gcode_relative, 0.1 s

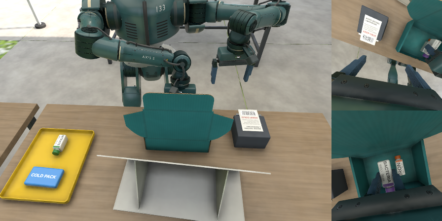R 455 103 123, 31 -4 -95, -14 -99 0, 29. L 396 291 237, 0 0 -100, 0 -100 0, 110. Base. Camera 1003 28 731, -69 3 -72, 7 100 -3

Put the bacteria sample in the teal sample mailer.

T1 G91 G1 X0.7 Y0.2 Z-4.4 A0.0 B0.0 C0.0 S21.2
